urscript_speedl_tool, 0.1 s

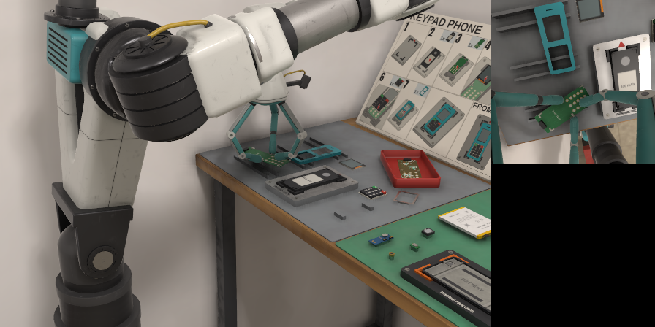R 48 529 1229, 5 100 -2, -17 -1 -99, 34, tips 0 -26 167, 16 10 164, -22 15 168. Camera 537, 0 39 92, 100 1 0

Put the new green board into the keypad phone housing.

speedl(in_tool([0.065, 0.042, -0.022, -0.07, -0.02, 1.34]), a=5)
rq_move(227)
set_thumb([0.000, 0.000, 0.000])
set_index([0.000, 0.000, 0.000])
set_middle([0.000, 0.000, 0.000])
